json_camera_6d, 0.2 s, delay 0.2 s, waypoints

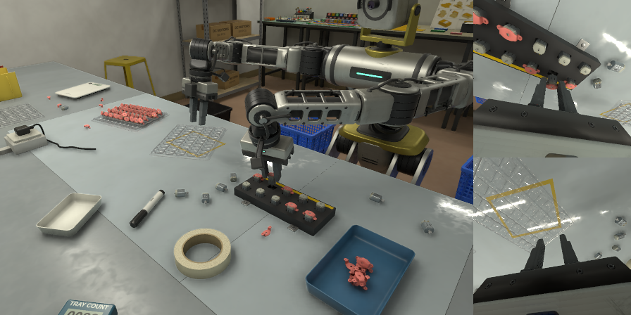R -121 -118 1003, -10 93 36, 73 32 -60, 31. L 87 41 799, 18 68 71, -87 -22 44, 23. Base. Camera 486, -2 -88 -48
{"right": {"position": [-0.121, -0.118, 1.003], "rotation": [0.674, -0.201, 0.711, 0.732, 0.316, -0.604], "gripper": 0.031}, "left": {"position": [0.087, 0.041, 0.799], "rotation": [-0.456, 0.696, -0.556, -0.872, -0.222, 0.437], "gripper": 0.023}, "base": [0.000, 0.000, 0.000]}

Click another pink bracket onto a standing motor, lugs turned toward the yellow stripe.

{"right": {"position": [-0.121, -0.118, 1.003], "rotation": [0.674, -0.208, 0.709, 0.732, 0.315, -0.604], "gripper": 0.031}, "left": {"position": [0.085, 0.048, 0.802], "rotation": [-0.631, 0.639, -0.439, -0.735, -0.314, 0.601], "gripper": 0.000}, "base": [0.000, 0.000, 0.000]}
